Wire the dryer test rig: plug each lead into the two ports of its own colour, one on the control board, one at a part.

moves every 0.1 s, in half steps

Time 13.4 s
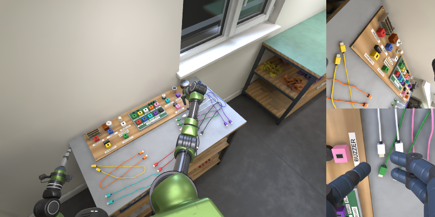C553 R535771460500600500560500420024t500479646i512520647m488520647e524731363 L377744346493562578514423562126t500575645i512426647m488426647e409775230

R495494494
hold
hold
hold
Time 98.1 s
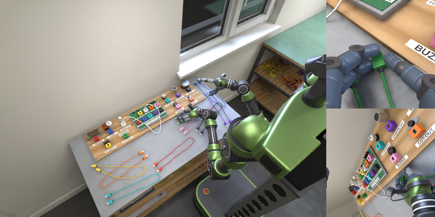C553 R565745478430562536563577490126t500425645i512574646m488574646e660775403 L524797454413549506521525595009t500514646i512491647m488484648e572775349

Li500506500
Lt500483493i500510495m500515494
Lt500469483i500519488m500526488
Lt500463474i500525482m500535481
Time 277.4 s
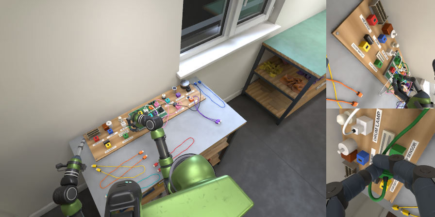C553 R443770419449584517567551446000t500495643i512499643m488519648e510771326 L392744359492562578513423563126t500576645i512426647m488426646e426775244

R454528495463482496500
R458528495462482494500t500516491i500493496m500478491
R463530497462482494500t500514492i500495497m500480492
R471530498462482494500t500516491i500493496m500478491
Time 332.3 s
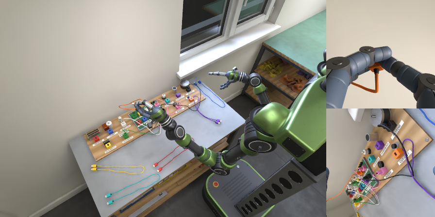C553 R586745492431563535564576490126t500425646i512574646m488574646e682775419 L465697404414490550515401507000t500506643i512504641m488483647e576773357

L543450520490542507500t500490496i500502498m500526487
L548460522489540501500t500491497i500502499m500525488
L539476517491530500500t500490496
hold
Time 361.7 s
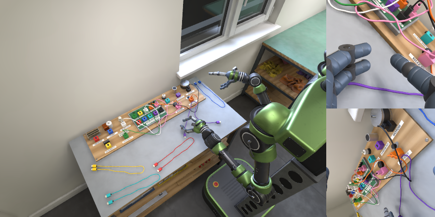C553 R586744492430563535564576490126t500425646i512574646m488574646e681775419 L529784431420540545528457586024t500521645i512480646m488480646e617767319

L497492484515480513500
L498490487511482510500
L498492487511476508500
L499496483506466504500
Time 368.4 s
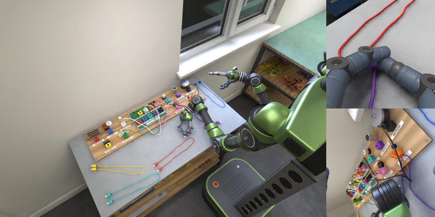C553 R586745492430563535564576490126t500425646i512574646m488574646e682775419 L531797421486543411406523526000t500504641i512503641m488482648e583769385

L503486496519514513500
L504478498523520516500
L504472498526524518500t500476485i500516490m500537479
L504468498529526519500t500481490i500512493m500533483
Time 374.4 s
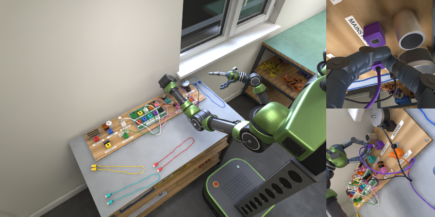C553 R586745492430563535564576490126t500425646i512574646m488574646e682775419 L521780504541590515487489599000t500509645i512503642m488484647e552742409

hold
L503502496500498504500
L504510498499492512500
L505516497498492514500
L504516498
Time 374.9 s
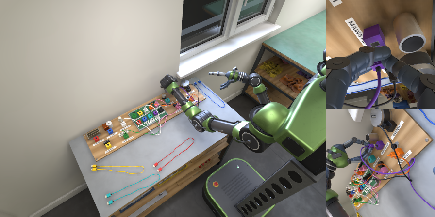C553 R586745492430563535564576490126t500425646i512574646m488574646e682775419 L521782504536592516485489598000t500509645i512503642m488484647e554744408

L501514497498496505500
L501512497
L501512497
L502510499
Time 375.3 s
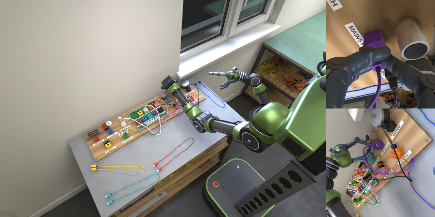C553 R586745492430563535564576490126t500425646i512574646m488574646e682775419 L521784504534593516484489598000t500509645i512503642m488484647e555745408

hold
Lt500484492i500506496m500525488
Lt500480489i500509494m500528486
L501504497t500476486i500511492m500530483
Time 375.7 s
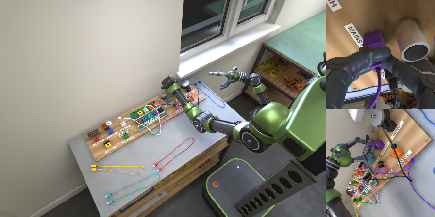C553 R586744492430563535564576490126t500425646i512574646m488574646e682775419 L521785504534593516484489598000t500508644i512504642m488484647e555745408

Lt500474484i500513491m500533481
Lt500471482i500515490m500536479
Lt500470481i500516489m500538478
Lt500471481
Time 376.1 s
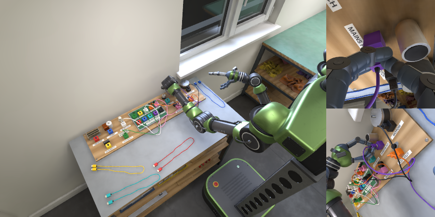C553 R586744492430563535564576490126t500425646i512574646m488574646e682775419 L521785504534593516484489598000t500507644i512505641m488484647e555745408

L502508499499502498500
L502512499
L503514501493504503500
L505514502486504513500
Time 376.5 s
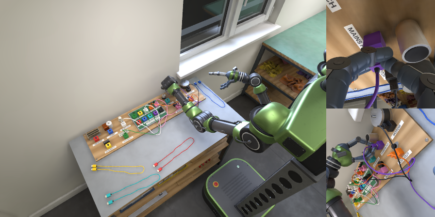C553 R586744492430563535564576490126t500425646i512574646m488574646e682775419 L521786504534593515485490598000t500507643i512506641m488483647e554744409

L508512503483502519500
L508514503483502519500
L504518500
L504518498497500504500
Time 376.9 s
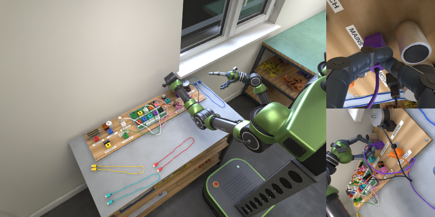C553 R586744492430563535564576490126t500425646i512574646m488574646e682775419 L522786505526596506487497599000t500506643i512506641m488483647e556742412

L497520495506500490500
L494520492513500481500
L493520490514500478500t500469477m500535483
L494518492513500481500
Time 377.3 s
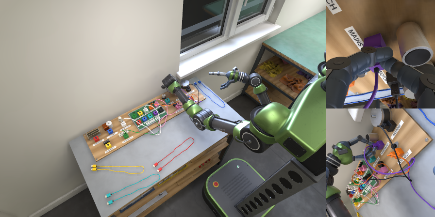C553 R586744492430563535564576490126t500425646i512574646m488574646e682775419 L521787505533594511486493599000t500506643i512505640m488483647e554742410

L497512495506500490500
L500512496501500502500
L504512498492500515500t500470479m500536481
L507514501485500525500
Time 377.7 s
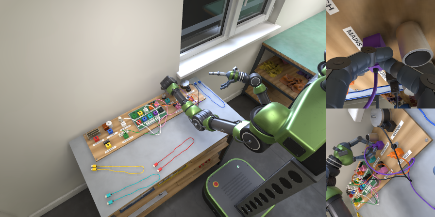C553 R586744492430563535564576490126t500425646i512574646m488574646e682775419 L521787505535593512486492599000t500505642i512506640m488482647e553742410

L510516502481500529500
L511518504482500526500
L509518500490500516500
L505520497497500504500
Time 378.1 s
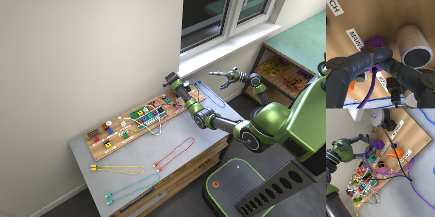C553 R586744492430563535564576490126t500425646i512574646m488574646e682775419 L521787505522597504487499599000t500504642i512505640m488482647e557741413

L502520495506500493500
L499520494509500487500
hold
hold
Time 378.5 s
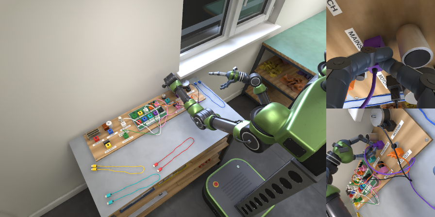C553 R586744492430563535564576490126t500425646i512574646m488574646e682775419 L521787505527596507487496599000t500504642i512505640m488482647e555742412

hold
L503518496500500500500
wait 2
L503512496
L503506496t500477485i500511493m500528488
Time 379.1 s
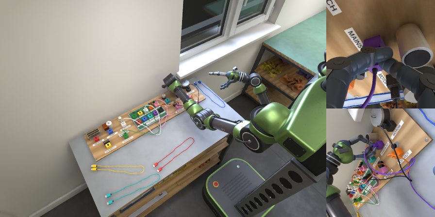C553 R586744492430563535564576490126t500425646i512574646m488574646e682775419 L521787505528596508487496599000t500505642i512505640m488482647e555742412

L502506495t500492496i500504498m500510497
Lt500501500i500499500m500499500
Lt500502500i500498500m500498500
Lt500502500i500498500m500497500
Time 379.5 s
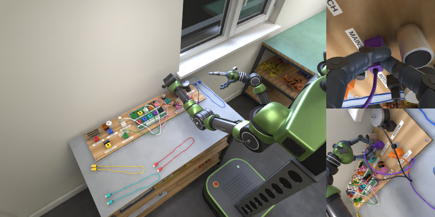C553 R586744492430563535564576490126t500425646i512574646m488574646e682775419 L521787505528596508487496599000t500507642i512503641m488479647e555742411

L501504497t500503500i500497500m500496500
Lt500511502i500483503m500494499
Lt500516503i500480505m500498499
Lt500519504i500480505m500502499
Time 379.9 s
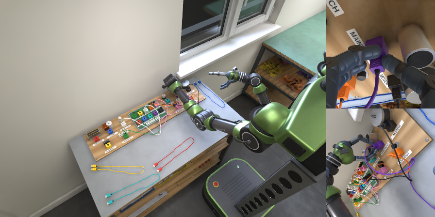C553 R586744492430563535564576490126t500425646i512574646m488574646e682775419 L521787504528596508487496599012t500511641i512489644m488475646e556743411

Lt500520505i500488503m500505500
Lt500520505
Lt500520505
Lt500521505i500499501
Lt500523505
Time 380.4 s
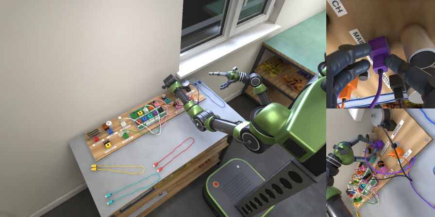C553 R586744491430563535564576490126t500425646i512574646m488574646e682775419 L521787503528596508487496599017t500515643i512480646m488480647e556743410

L498502505t500524505
Lt500525505
L501500506t500526505
L501500506t500526504
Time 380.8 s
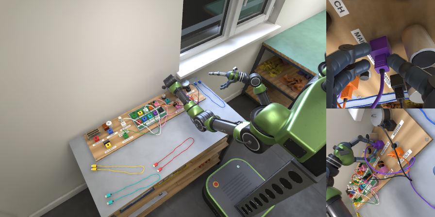C553 R586744491430563535564576490126t500425646i512574646m488574646e681775419 L521787503528596508487495599020t500517645i512480647m488480647e556744410

L501498506t500526504
L502498508t500526503
L502496508
Lt500525502
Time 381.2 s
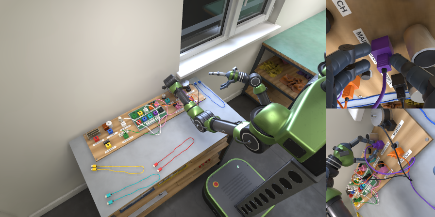C553 R586744491430563535564576490126t500425646i512574646m488574646e681775419 L522787502528596508487496599024t500521646i512480647m488480647e556744409

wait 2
Lt500521501
Lt500520501
Lt500519501
L495496509
L495490509t500518502
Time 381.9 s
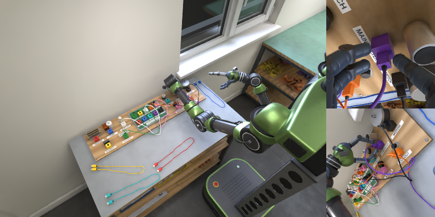C553 R586744492430563535564576490126t500425646i512574646m488574646e682775419 L522786502528596508487496599027t500524646i512480647m488480647e556744410

L493476508
L487460506t500516502
L488448499502500504500t500514502
L496440491506502508500t500510501
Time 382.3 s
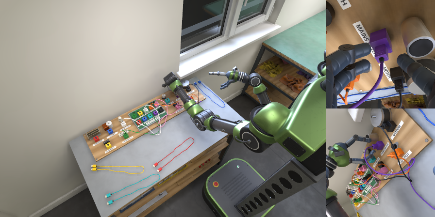C553 R586745492430563535564576490126t500425646i512574646m488574646e682775419 L522782503528596508488496599035t500532647i512480647m488480647e555743411

L516436473506506513500t500503501
L548434451502510514500t500488498
L573440435500514513500t500484498
L590454424497516512500
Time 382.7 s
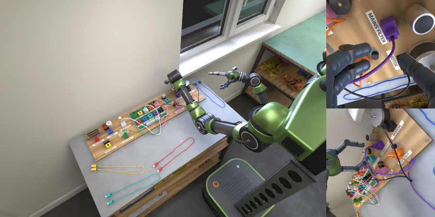C553 R586744492430563535564576490126t500425646i512574646m488574646e682775419 L527771497521597509493493599031t500528647i512480647m488480647e560749406

L597470421495516509500t500493499
L600484417494514507500
L602494416496514506500
L601500415499512507500
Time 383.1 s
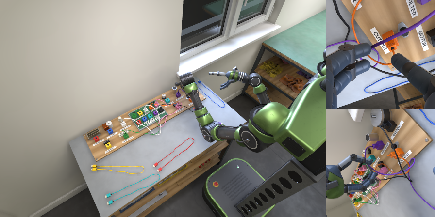C553 R586745492430563535564576490126t500425646i512574646m488574646e682775419 L543767483516599506501494600024t500522646i512480647m488480647e569759398

L601506415499512507500
L601512415499512507500
L602516416497512508500
L600520417497512508500
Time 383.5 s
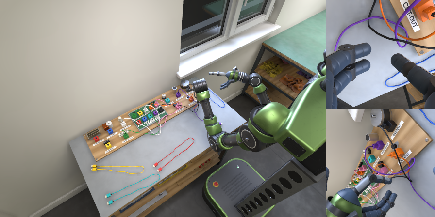C553 R586744492430563535564576490126t500425646i512574646m488574646e682775419 L560769469511599505508494599024t500522646i512480647m488480647e580767386

L600522417495512509500
L598524418494514507500
L598524418496514506500
L598524418497514504500
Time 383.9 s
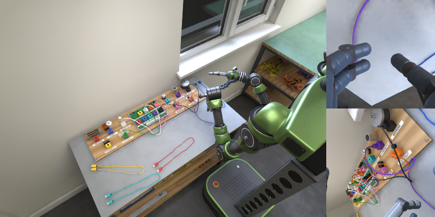C553 R586744492430563535564576490126t500425646i512574646m488574646e682775419 L576773456506600502516497599024t500522646i512480647m488480647e589773373

L592524423497512504500
L579524434497510504500
L558524450498508505500
L541526465497504508500
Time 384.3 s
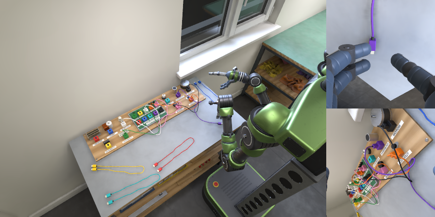C553 R586744492430563535564576490126t500425646i512574646m488574646e682775419 L590777444504600501522499597024t500522646i512480647m488480647e594775359

L526522479497500508500
hold
hold
hold
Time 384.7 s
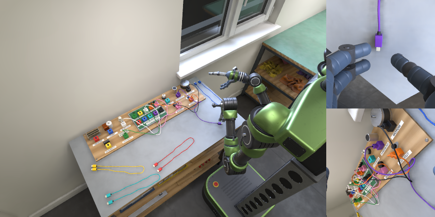C553 R586745492430563535564576490126t500425646i512574646m488574646e682775419 L593780442500600499522501597024t500522646i512480647m488480647e595775356

hold
L502522495500498500500t500499500i500501500m500501500
L503544492502496499500
L504564489
L502566490503496501500t500499500
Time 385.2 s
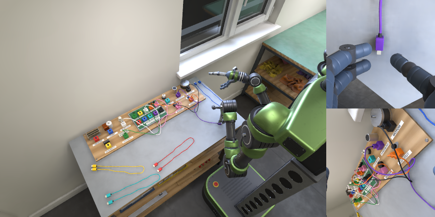C553 R586745492430563535564576490126t500425646i512574646m488574646e682775419 L594786441500600500521500598023t500521646i512481647m488481647e595775351

L501560493
L500548496
L501536497
L502524499
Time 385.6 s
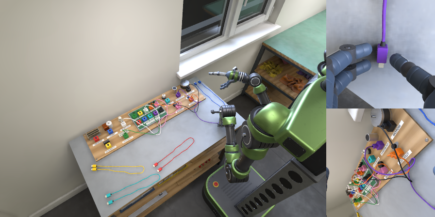C553 R586745492430563535564576490126t500425646i512574646m488574646e682775419 L594795440500600500520500598022t500520646i512481647m488481647e595775344

L502516499
hold
L501504497
hold
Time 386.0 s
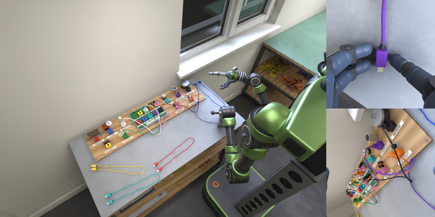C553 R586744492430563535564576490126t500425646i512574646m488574646e682775419 L594797440500600501520499598021t500520646i512481647m488481647e596775344

hold
Lt500496500i500504500m500504500
Lt500495500i500505500m500505500
Lt500495500i500505500
Lt500495500i500505500m500505500
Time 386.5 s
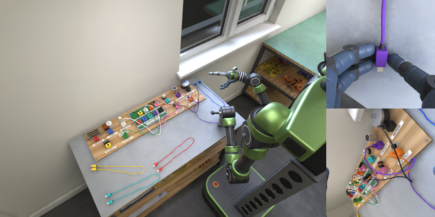C553 R586745492430563535564576490126t500425646i512574646m488574646e682775419 L594797440500600501520499598014t500516646i512485647m488485647e596775343

Lt500495500i500505500m500505500
Lt500495500i500505500m500505500
Lt500499500i500501500m500501500
Lt500484492i500512495m500511495
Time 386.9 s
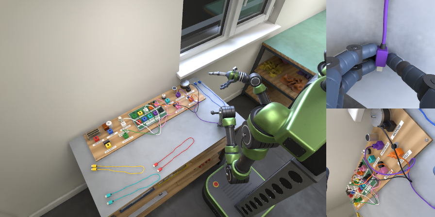C553 R586744492430563535564576490126t500425646i512574646m488574646e682775419 L594797440500600501520499598010t500514646i512488647m488488647e595775343

L499504498t500471482i500522488m500522488
Lt500463473i500530482m500530482
Lt500465476
Lt500467477i500530483
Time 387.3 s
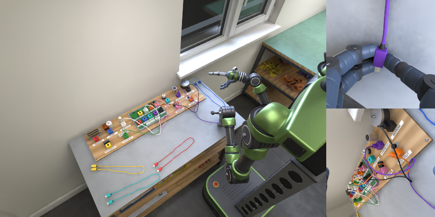C553 R586744492430563535564576490126t500425646i512574646m488574646e682775419 L594797440500600500520500598004t500510643i512488646m488489646e595775344

Lt500468478
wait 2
L494492496
L487482491500502500500
L473476486500504500500
L460478481500506500500
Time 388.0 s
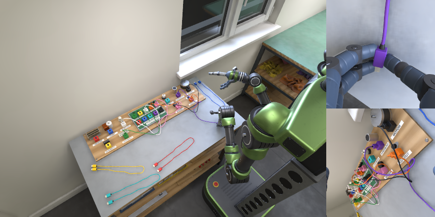C553 R586745492430563535564576490126t500425646i512574646m488574646e682775419 L592795439500600500521500598004t500510643i512488646m488489646e596775344

L444482476500508500500
L432486473500510500500
L419488470500512500500
L409490468500514500500t500468479i500531482
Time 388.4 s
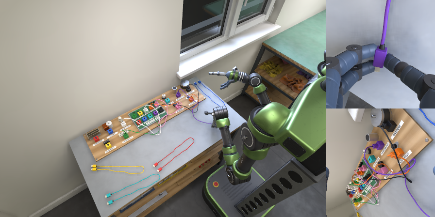C553 R586744492430563535564576490126t500425646i512574646m488574646e682775419 L581793435500600500526500597004t500510643i512488646m488489646e597775344

L400490466500516500500
L393492466498516501500
L386496470498516501500
L381498472498516501500
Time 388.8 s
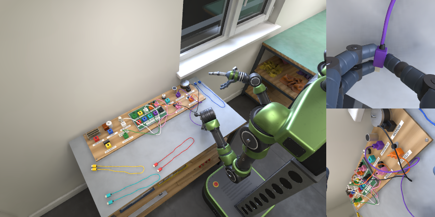C553 R586744492430563535564576490126t500425646i512574646m488574646e682775419 L563791430501600500535500594004t500510643i512488646m488489646e597775348

L378500476500516500500
L379502478501516502500
L381504481499516503500
L387504485499514503500
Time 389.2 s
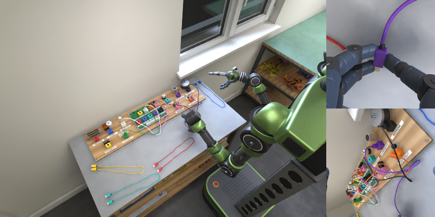C553 R586745492430563535564576490126t500425646i512574646m488574646e682775419 L542792426501600500544499590004t500510643i512488646m488489646e590775357

L393506489498512501500m500530482
L403508491500512500500
L415512494500510500500
L429514494500510500500
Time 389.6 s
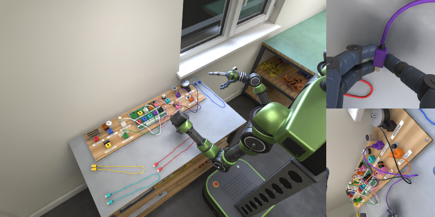C553 R586745492430563535564576490126t500425646i512574646m488574646e682775419 L525793425501600500550499587004t500510643i512488646m488489646e579773363

L449518495
L465522497499504503500t500475486i500525487m500524487
L481516498499502503500t500491496i500509496m500509496
Lt500501500i500499500m500499500
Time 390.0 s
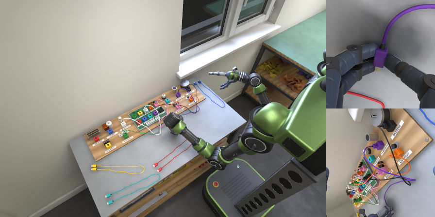C553 R586744492430563535564576490126t500425646i512574646m488574646e682775419 L517797424501600500553500585005t500511644i512488646m488489646e575772365

L500502500t500502500i500498500m500498500
Lt500502500i500497500m500497500
Lt500503499i500496500m500496500
Lt500511500i500488500m500488500
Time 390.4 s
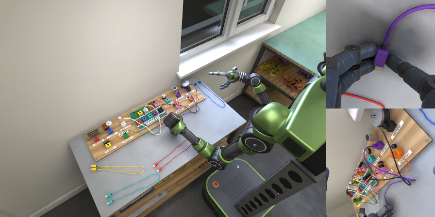C553 R586744492430563535564576490126t500425646i512574646m488574646e682775419 L517797424500600500553500585011t500515644i512486646m488486646e575772365

Lt500513501i500486501m500487501
Lt500509502i500486501m500487501
Lt500503502i500489501m500490501
Lt500501501
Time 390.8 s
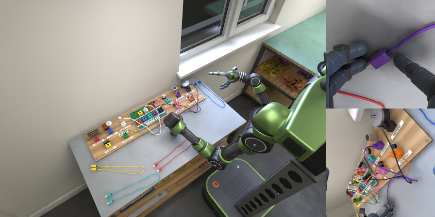C553 R586744492430563535564576490126t500425646i512574646m488574646e682775419 L517797424500600500553500585034t500525645i512473646m488474646e575772365

Lt500497499i500503499m500503499
Lt500489497i500513498m500512498
Lt500481492i500520495m500520495
Lt500479491i500520494m500520494
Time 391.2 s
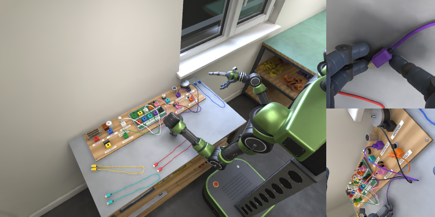C553 R586745492431563535564576490126t500425646i512574646m488574646e682775419 L517797424500600500553500585017t500516642i512481645m488481645e575772365

L502498499t500489496i500512497m500512497
Lt500499501i500503500m500504500
Lt500505504i500498502m500499502
Lt500510505i500493503m500494503
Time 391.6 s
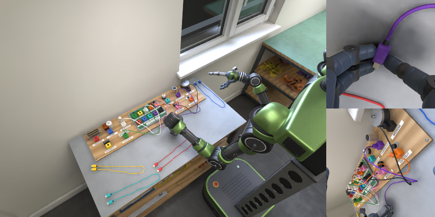C553 R586744492430563535564576490126t500425646i512574646m488574646e682775419 L517797424500600500553500585009t500512642i512487644m488486645e575772365

hold
Lt500509502i500492502m500492501
hold
hold
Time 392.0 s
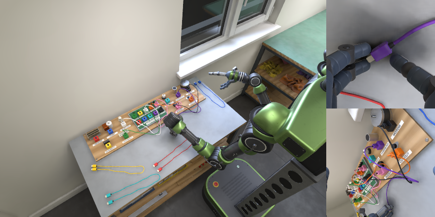C553 R586744492430563535564576490126t500425646i512574646m488574646e682775419 L517797424500600500553500585025t500521645i512479646m488479646e575772365

hold
hold
L502500499
hold
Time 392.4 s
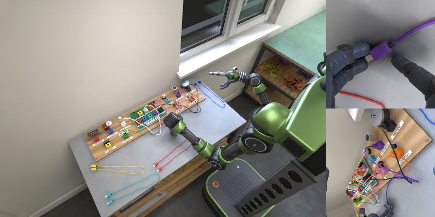C553 R586745492430563535564576490126t500425646i512574646m488574646e682775419 L517797424500600500553500585027t500522645i512478646m488477646e575772365

L502498499
L502494499
L502484499
L502470499t500502500i500498500m500499500
